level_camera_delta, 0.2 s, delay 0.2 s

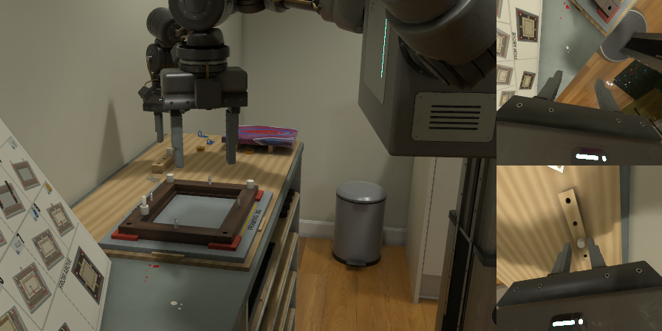R -206 394 1388, 0 100 0, -97 0 25, 30. L -58 235 738, 0 100 0, 97 0 22, 62. Base. Camera 472, 0 32 95, 100 -1 0

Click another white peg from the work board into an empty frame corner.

R500500512500494500500 L500500499 B500500500
